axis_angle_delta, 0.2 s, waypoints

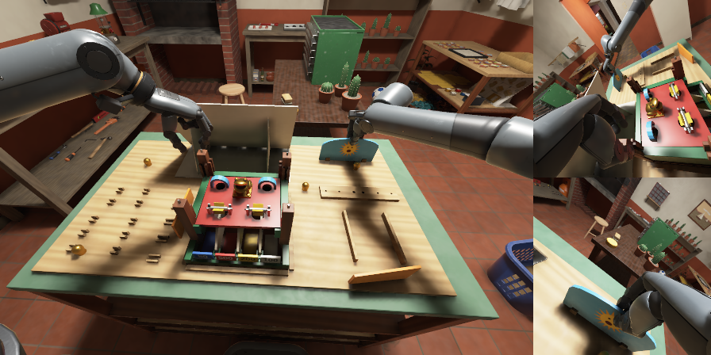R 753 -275 109, 0 0 -100, 100 0 0, 0, tips 17 37 123, 24 54 125, 6 54 124, -13 40 65. L 517 201 247, 0 1 -100, -49 87 1, 30, tips 17 -24 124, 26 -70 124, 6 -70 125, -13 -40 67. Base. Head 3 46. Camera 131 4 540, 70 3 -72, 5 -100 0

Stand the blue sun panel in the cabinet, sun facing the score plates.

right position: -0.1 0.0 0.2; gripper: 0.0; thumb: 0.5 3.6 -1.9; index: -0.2 -2.1 -1.0; middle: 0.0 -1.6 -0.9; ring: 0.0 0.0 -0.3
left position: 0.0 0.0 0.0; gripper: 3.0; thumb: 0.0 0.0 0.0; index: 0.0 0.0 0.0; middle: 0.0 0.0 0.0; ring: 0.0 0.0 0.0
base: 0.0 0.0 0.0
head: -0.1 0.0
